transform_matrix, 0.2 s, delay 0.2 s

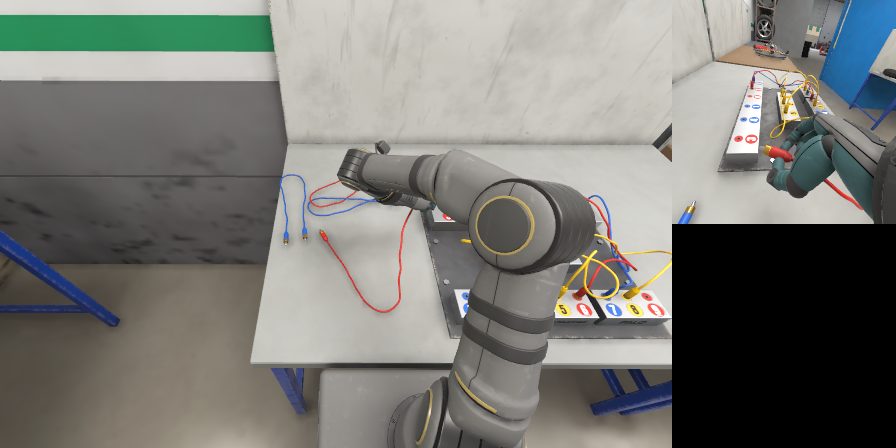R 506 -29 137, 50 -26 -83, -47 -88 0, 4, tips 15 26 90, 16 47 92, 5 38 54. Base. Head 0 50. Camera 17 159 652, 64 0 -77, 0 -100 0
matrix: 0.731 -0.469 0.496 0.506 -0.390 -0.883 -0.261 -0.029 0.561 -0.003 -0.828 0.137; gripper: 0.004; thumb: 0.015 0.026 0.090; index: 0.016 0.047 0.092; middle: 0.005 0.038 0.054
base: 0.000 0.000 0.000
head: 0.001 0.873

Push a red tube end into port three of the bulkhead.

matrix: 0.969 -0.119 0.214 0.517 -0.119 -0.993 -0.013 -0.047 0.214 -0.013 -0.977 0.197; gripper: 0.000; thumb: 0.016 0.032 0.088; index: 0.017 0.041 0.089
